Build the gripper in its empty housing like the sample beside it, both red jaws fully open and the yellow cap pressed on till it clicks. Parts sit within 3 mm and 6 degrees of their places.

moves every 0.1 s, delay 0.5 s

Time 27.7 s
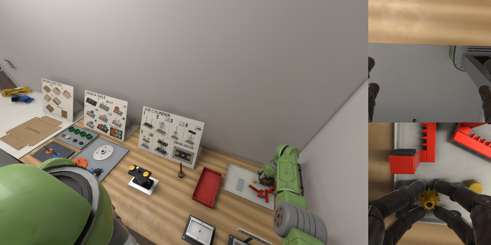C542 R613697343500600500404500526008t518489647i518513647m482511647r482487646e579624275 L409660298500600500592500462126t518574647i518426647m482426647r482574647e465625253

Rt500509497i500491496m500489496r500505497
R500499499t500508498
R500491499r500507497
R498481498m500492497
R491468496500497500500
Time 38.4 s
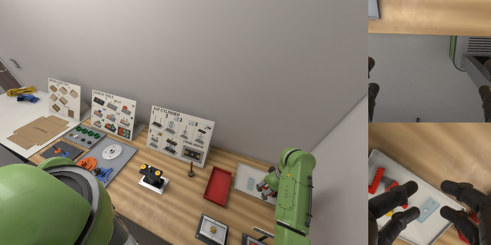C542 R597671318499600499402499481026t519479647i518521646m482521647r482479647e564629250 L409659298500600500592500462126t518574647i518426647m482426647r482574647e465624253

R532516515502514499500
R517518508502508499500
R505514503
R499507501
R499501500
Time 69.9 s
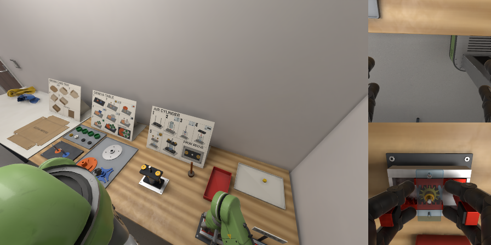C542 R531688287500600500407500536036t519474647i518526647m482525647r482474647e552641214 L409660299500600500592500462126t518574647i518426647m482426647r482574647e465625254

R500463500t500502500r500503500
R504454502
R511449507
R522456515
R534471525499499500500
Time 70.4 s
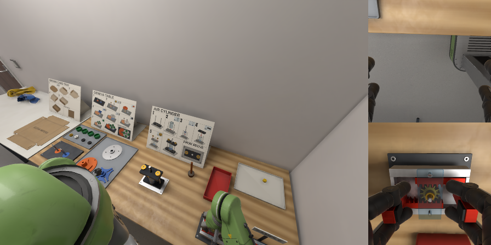C542 R531686286500600500407500536041t519470646i518527647m482527647r482469647e552641214 L409660299500600500592500462126t518574647i518426647m482426647r482574647e465625254

R543488531
R546501533500499499500
R547510534
R547514534
R547514533501499499500
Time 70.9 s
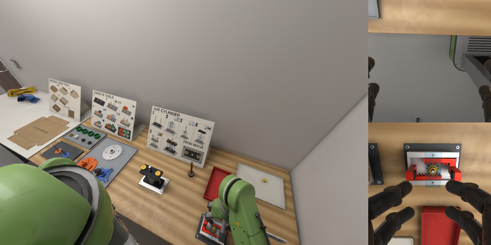C542 R536664290500600501407499536039t519472646i518527647m482527647r482472647e551628219 L409660299500600500592500462126t518574647i518426647m482426647r482574647e465625254

R546514533
R546514533
R547514534
R547514534502499499500
R546514533
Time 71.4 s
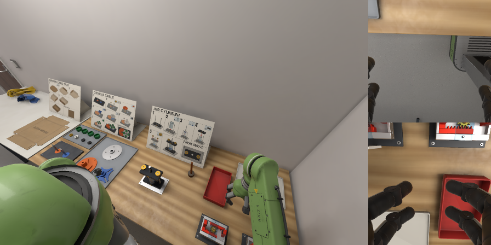C542 R558664307499600499406500535039t519472646i518527647m482527647r482472647e552625234 L409660298500600500592500462126t518574647i518426647m482426647r482574647e465625253

R546514533
R546514533
R545514533502499499500
R543516532
R539519529502499499500
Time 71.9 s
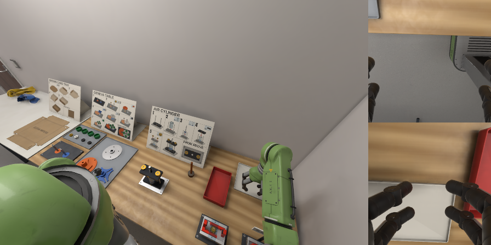C542 R582671324499600499406500533039t519472646i518527647m482527647r482472647e560626253 L409660298500600500592500462126t518574647i518426647m482426647r482574647e465625253

R534524525
R524525518
R512522509
R503515503
hold
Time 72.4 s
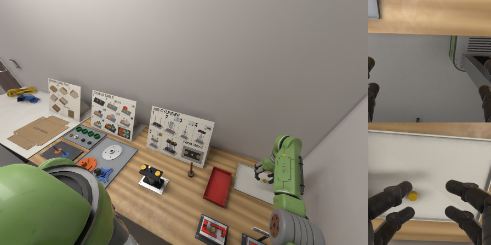C542 R605679341499600499405500532039t519472646i518527647m482527647r482472647e574622272 L409660298500600500592500462126t518574647i518426647m482426647r482574647e465625253

R499501500
hold
hold
hold
hold
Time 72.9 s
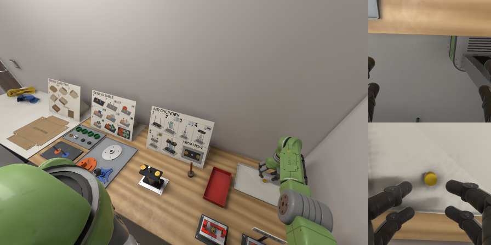C542 R615690349499600499405500531039t519472646i518527647m482527647r482472647e581617281 L409659298500600500592500462126t518574647i518426647m482426647r482574647e464625253

R498499499
hold
hold
hold
R500507499t500504500i500495500m500495500r500505500
